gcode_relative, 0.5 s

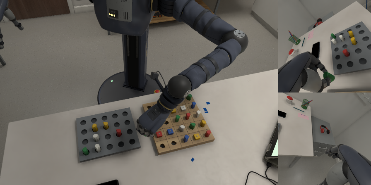R 475 -294 1062, 0 0 -100, 100 0 0, 96, tips 15 -12 123, 21 106 124, 4 106 125, -13 107 122, -28 104 102. L 585 271 848, 0 -1 -100, -79 61 -1, 3, tips 15 -35 124, 15 -62 125, 7 -44 64, -10 -41 57, -22 -40 52. Camera 944 346 1526, -60 -18 -78, -30 96 1

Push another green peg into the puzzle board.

T2 G91 G1 X-18.6 Y95.2 Z-15.1 A0.0 B0.4 C13.7 S0.0
T2 M100 (middle) 0.1 -1.0 -0.8
T2 M100 (ring) -0.4 -0.7 -0.9
T2 M100 (little) -0.5 -1.2 -1.2
